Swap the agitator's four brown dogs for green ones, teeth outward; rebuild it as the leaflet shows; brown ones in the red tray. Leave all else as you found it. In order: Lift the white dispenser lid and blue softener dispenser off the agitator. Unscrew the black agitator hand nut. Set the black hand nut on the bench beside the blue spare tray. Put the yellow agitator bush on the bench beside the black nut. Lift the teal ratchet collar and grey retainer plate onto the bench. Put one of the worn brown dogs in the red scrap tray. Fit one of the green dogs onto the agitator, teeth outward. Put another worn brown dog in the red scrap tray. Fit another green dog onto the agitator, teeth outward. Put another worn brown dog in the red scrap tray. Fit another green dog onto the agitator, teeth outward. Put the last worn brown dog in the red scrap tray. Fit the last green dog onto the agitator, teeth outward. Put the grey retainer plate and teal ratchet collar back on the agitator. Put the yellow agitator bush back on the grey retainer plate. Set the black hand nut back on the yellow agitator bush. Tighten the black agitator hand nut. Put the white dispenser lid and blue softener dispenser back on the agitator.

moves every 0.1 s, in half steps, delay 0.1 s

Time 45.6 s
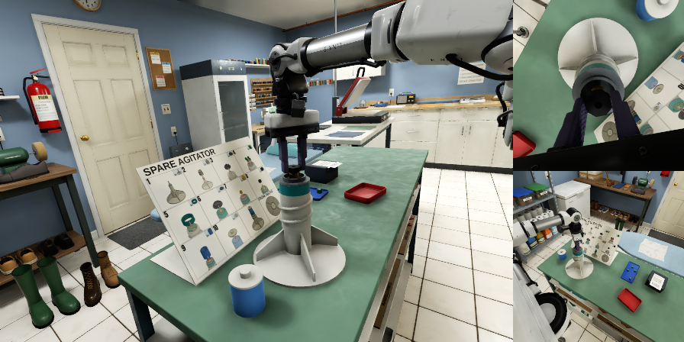C516 R517541393500600500403500474037e571486320

hold
R500500500500518500500
R500500500500548500500e492522495
R500500500500580500500
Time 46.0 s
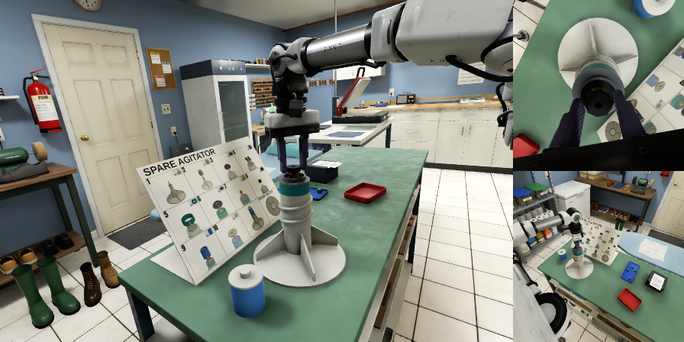C516 R517541393500600500401500489037e570488319

R500500500500606500500
R500500500500618502500
R500500500498622500500
R500500500498624500500
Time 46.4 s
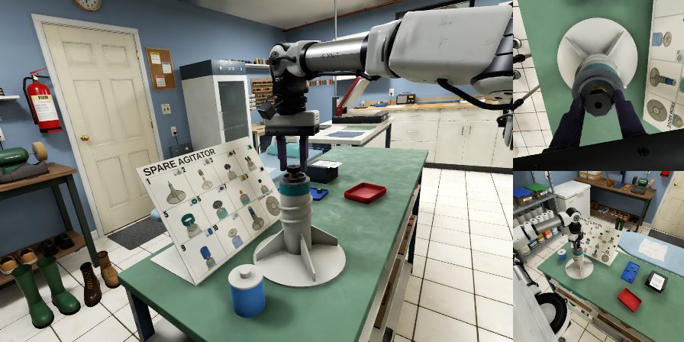C516 R517541393500600500423500564037e568495318

R500500500500624500500e486540499
R500500500500624500500e494522498
R500500500498624500500e500500500
R500500500498624502500
